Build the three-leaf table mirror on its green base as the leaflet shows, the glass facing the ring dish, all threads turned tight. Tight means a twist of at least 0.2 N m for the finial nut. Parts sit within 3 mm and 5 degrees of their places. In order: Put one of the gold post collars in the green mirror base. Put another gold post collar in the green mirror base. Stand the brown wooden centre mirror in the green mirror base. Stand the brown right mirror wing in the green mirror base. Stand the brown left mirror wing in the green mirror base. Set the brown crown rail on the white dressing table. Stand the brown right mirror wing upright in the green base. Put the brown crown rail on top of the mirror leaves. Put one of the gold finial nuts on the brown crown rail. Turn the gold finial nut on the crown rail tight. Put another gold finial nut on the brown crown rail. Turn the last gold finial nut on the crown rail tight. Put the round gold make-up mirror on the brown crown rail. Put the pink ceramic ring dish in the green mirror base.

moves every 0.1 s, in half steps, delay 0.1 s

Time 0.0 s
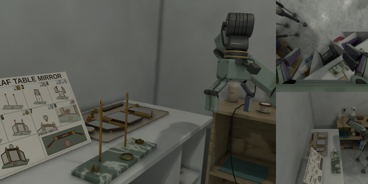C512 R565550440497599488408493462120e590512531

hold
R500494500
R500480500e500482500
R500464500e500464500
R500458500e500454500
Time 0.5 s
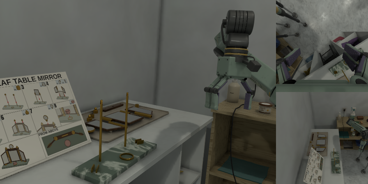C512 R565546440497599488408493462120e590508531

R500464500e500460500
R500474500e500472500
hold
hold
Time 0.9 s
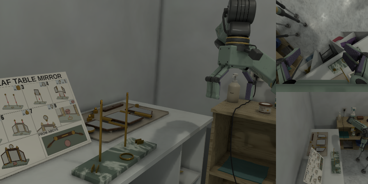C512 R565541440497599488408493462120e590502532

hold
hold
hold
R500500500 B507504494
B520510484
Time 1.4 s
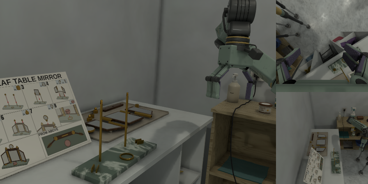C512 R565541440497599488408493462120e589502532

B535518472
B545523463
B550525458
B548524460
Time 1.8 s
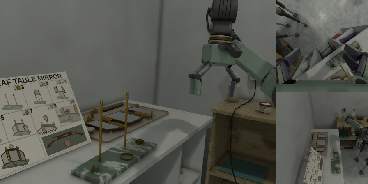C512 R548541449496599488405493470120e579502540

B541520467
B529515476
B513507489
hold
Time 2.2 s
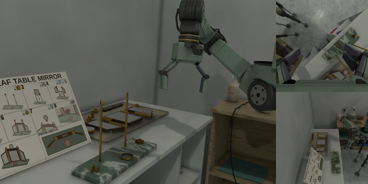C512 R531541461496599488403493479120e572502547

hold
hold
hold
hold
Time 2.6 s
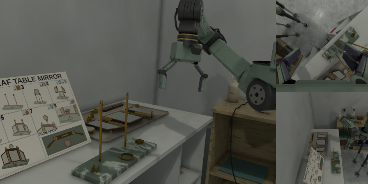C512 R532541461495599489403493478120e573502547

hold
R492506515503488505460
R482514532511472512460
R472522553518454519460
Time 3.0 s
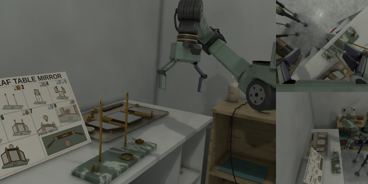C512 R531542463493599490404491473116e573505548

R463528569525442523460
R455532581533434526460
R453532586538432526460e527538527
R450530589545430521460e548506521
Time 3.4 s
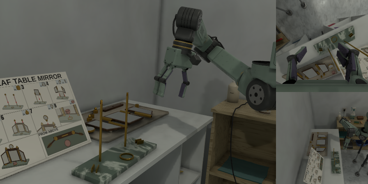C512 R523547477478598503426486434082e575514554

R450530589551434518460e551498518
R449528588555436514466e538506515
R449526588557438508500e531510514
R446526591560440502500e530504511
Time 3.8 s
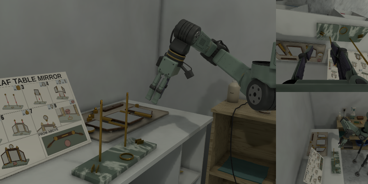C512 R513554495462590522466509406046e584516557

R445526593564440498500e530498508
R442526593568440493500e523502507
R440526594570440487500e519502506
R436528596571440480500e516488500
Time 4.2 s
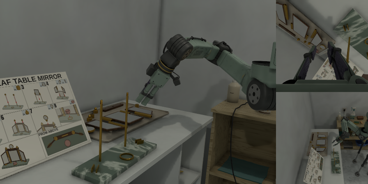C512 R501559514451577541508551414035e589516559

R435528597571440475500e514482496
R432530598570440469500e510486498
R431532596570440466500e505514507
R429536595569438462500e499514504
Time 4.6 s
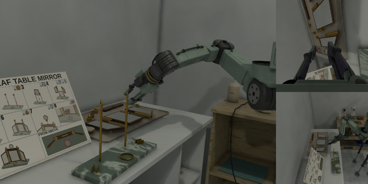C512 R487565534445563554550577460035e590515559

R430538591566438459500e499514504
R431538586563440459500e495512503
R431544583560440460500
R430548582558438458500e483498495
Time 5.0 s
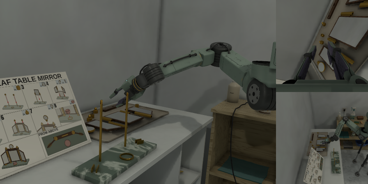C512 R473574553438555555575562522035e588517559

R431548581558438458500e479510497
R434550575554440460500e468510493
R439552569550444462500
R452538551538458472500
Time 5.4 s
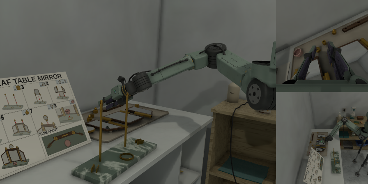C512 R458584569432554549567521571035e581518557

R467526537527470481500
R481514521515482489500
hold
hold
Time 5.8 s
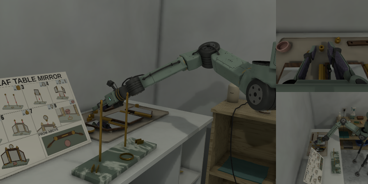C512 R452589575429555545554500584035e577517556

hold
R495506503
R488514505
R481524510
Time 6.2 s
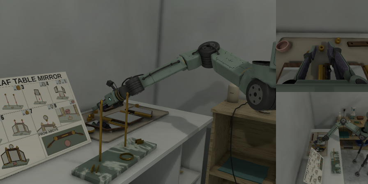C512 R452590576429555545554500584035e576519556

R478528513499502501500
R478528513
R481522510
R488516508
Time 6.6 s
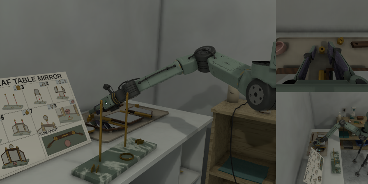C512 R447595578430555545554501584035e572524555

R492510506500500500475
R496506504
R499502501
hold
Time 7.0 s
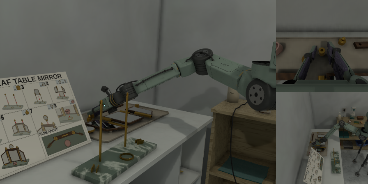C512 R446597579430555545554501584026e571526555

hold
hold
hold
hold
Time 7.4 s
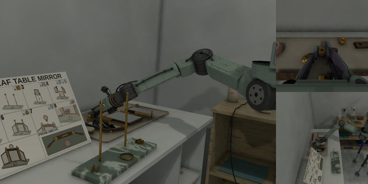C512 R446597579430555545554501584020e571526555

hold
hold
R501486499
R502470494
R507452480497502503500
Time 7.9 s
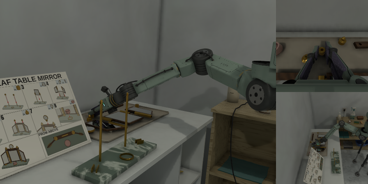C512 R446596579429555545554501584019e572524555

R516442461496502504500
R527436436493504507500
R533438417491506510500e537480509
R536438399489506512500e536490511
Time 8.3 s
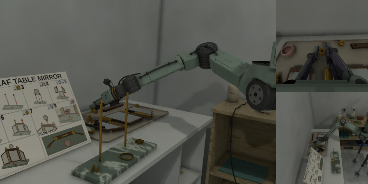C512 R450584569428553545556506583020e578517556

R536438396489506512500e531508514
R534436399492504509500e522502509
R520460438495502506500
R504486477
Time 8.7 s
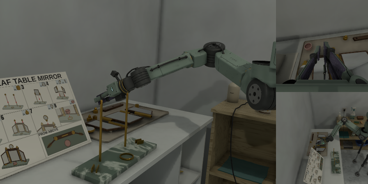C512 R457571549426551544558515580009e583516557

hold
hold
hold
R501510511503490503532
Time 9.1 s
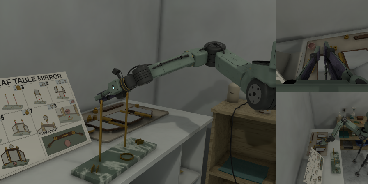C512 R457570548426550544558516580009e583517557

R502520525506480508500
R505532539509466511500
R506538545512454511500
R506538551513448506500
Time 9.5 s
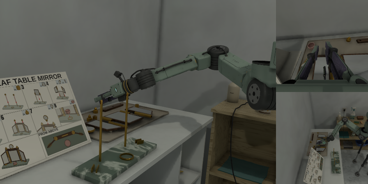C512 R458575553417545533543515589029e593524562

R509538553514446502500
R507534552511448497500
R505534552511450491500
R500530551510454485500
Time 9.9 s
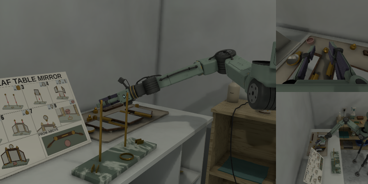C512 R459583564410543504507507600041e597520562

R499528550510460482500
R497520540508470485500
R498516530506480487500e460498488
R500510516504490493500
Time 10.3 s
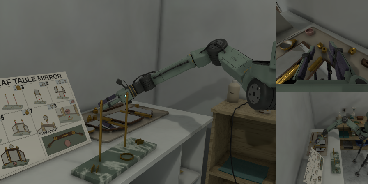C512 R459588573416552484481501598041e585515557

hold
R500502500
hold
hold
hold
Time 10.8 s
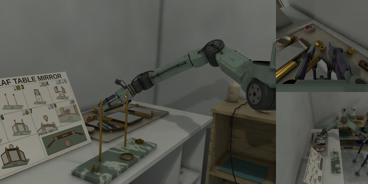C512 R458589575418554482479500598041e585515557

R493506499
R484514497
R478524494e482526503
R474528493500500497500e477530501
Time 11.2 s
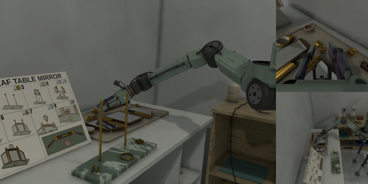C512 R456592574418554482478500598041e582518558

R476528494e476528500
R477522496500500500500e477522499
R484518497
R490512496500500500468
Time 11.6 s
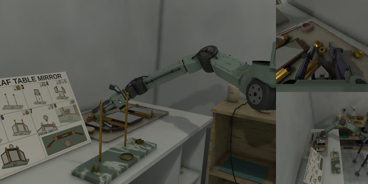C512 R451597573419555482478500598041e578523557

R496506499
hold
hold
hold
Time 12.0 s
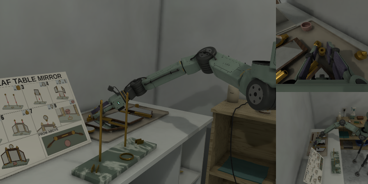C512 R451598573419555482478501598021e577524557

hold
hold
hold
hold
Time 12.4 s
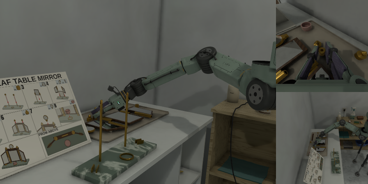C512 R451598573419555482478501598020e577524557

hold
R501486499
R501468496500502503500
R507450483500506506500
R515442462501512508500
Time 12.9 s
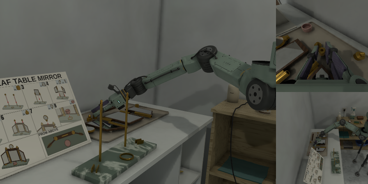C512 R451594572418554483479500598020e580520557

R525436439499520513500
R532434419498526517500
R537434404498528520500
R538432397498528520500
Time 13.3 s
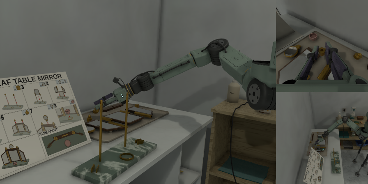C512 R457580559411546496495499600020e594513559

R536430393498526520500e548518513
R535428395498522517500e524508506
R530430393498518514500e501496499
R530430391499514513500e486502498
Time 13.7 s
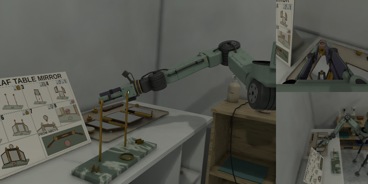C512 R465565537407534513514500599020e601514560

R526432389501510508500e473508500
R526430387499506504500e463506497
R523434387e453510496
R523440384501496499500e448496489
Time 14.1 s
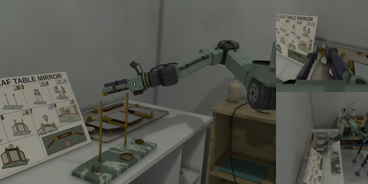C512 R471551514406530519520501598020e594515560

R521444377500488494500e443494486
R519448373501482490500e440492484
R518458371500474484500e437506484
R515472372500466479500e445494478
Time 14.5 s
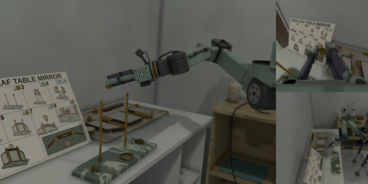C512 R476540489407535511512500599020e582513556

R514486373500460476500
R513496380501458474500e450492477
R509504409500464479500e450524487
R505508435499470483500e461528492
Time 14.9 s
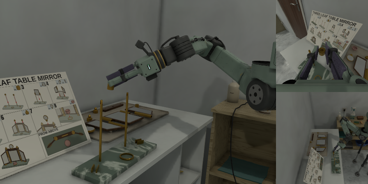C512 R479537464414550487485499599020e572513552

R501506466498484490500
hold
hold
hold
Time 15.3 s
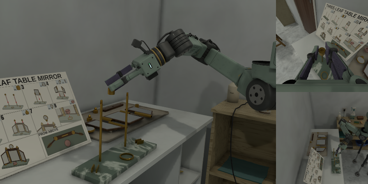C512 R479538458419555479475501597020e569514551

hold
hold
R487506497
R476510494
R467516492501498501500
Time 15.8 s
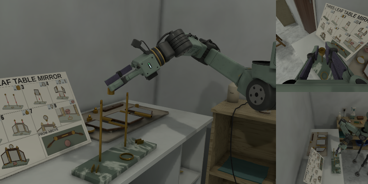C512 R478539457419555479475501597020e567515550

R467518492
R478516494
R490512496
R499510501497502500500
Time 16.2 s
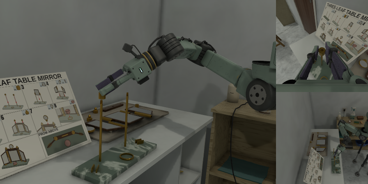C512 R472543456419555478474500597020e564517549

R500512503493502499500
R499512504491500498500
R499512504491500498500
R499510504
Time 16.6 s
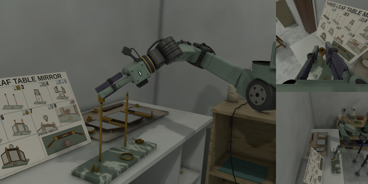C512 R472545456420555476475505597020e564520550

R499512501500500500500
R500510500504500501500
R500510500507500501500
R500508500509500502500
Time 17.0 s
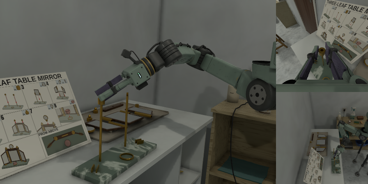C512 R472547456420554476475505597020e564521550

R501506499509500502500
hold
hold
R500500500
